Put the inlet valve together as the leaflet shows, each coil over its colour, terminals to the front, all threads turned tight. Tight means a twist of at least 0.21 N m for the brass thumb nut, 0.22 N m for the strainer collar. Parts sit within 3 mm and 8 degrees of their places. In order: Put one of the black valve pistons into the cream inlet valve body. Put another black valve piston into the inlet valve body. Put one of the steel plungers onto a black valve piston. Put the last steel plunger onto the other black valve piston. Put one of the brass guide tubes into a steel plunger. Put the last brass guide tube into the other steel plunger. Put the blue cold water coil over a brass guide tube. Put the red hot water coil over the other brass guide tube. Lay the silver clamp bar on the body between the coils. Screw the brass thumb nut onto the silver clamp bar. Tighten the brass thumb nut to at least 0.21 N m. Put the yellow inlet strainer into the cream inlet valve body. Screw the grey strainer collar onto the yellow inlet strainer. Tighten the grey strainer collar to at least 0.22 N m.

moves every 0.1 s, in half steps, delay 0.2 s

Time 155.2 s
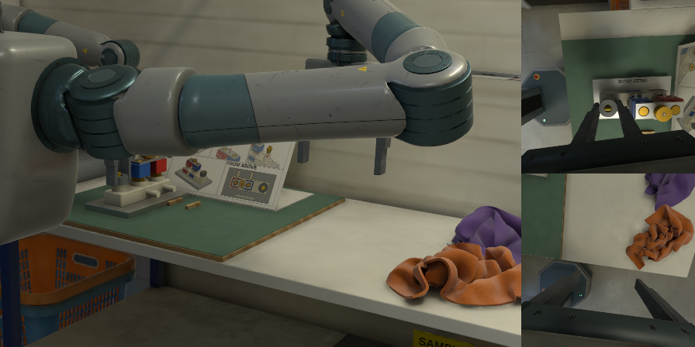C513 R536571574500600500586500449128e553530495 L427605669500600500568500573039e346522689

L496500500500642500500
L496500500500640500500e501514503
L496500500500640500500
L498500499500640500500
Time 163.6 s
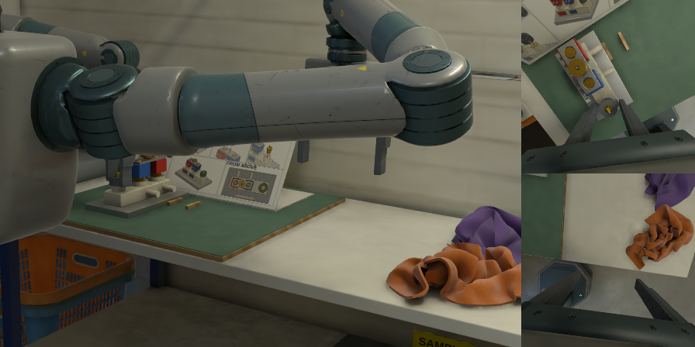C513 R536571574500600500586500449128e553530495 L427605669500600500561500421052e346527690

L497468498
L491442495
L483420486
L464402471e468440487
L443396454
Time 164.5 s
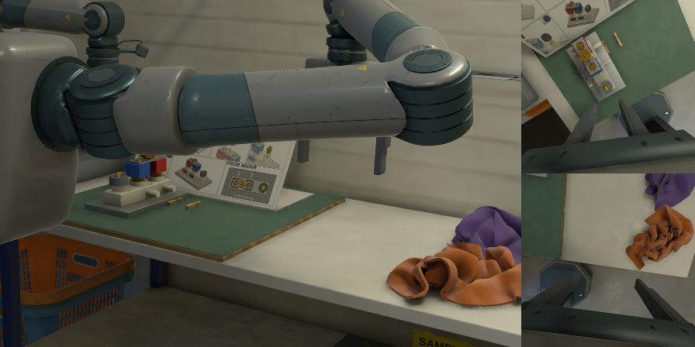C513 R536571574500600500586500449128e553530495 L417582660501600501561500421052e335513686

L450484458
L467496473
L483502486
hold
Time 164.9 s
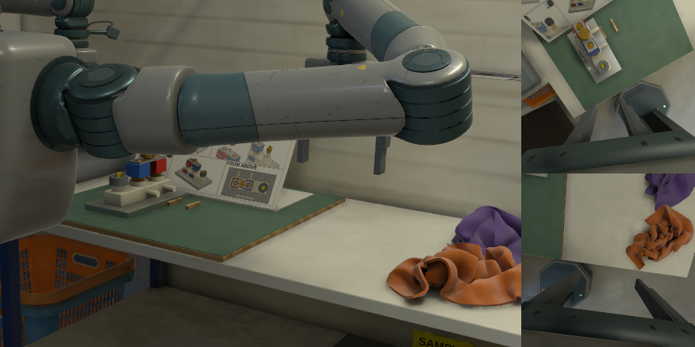C513 R536571574500600500586500449128e553530495 L406576651501600501561500421052e328509684

hold
hold
hold
hold
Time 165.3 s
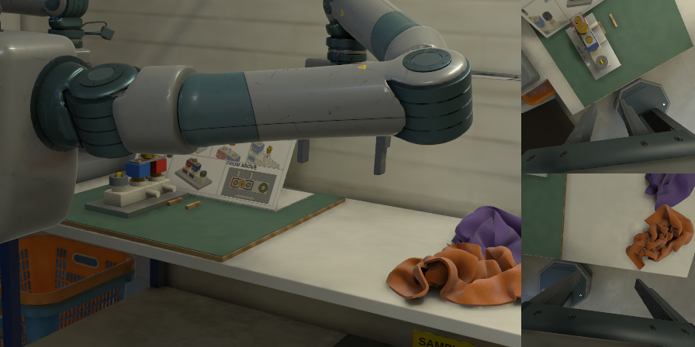C513 R536571574500600500586500449128e553530495 L405577650500600500561500421052e327509684

hold
hold
hold
hold
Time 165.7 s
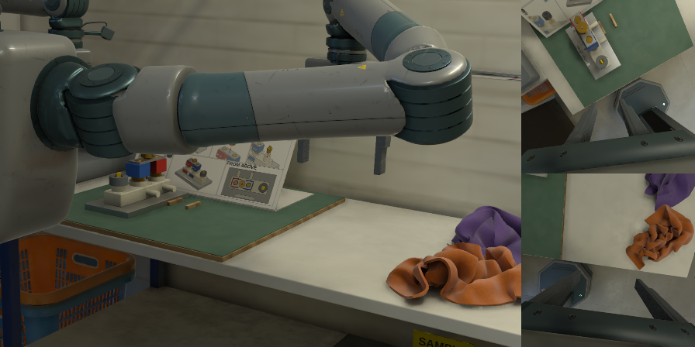C513 R536571574500600500586500449128e553530495 L405577650500600500561500421052e327509684

hold
hold
hold
hold
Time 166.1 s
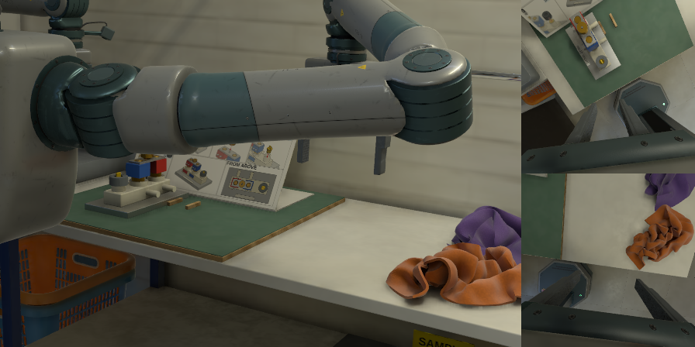C513 R536571574500600500586500449128e553530495 L405577650500600500561500421052e327509684

done
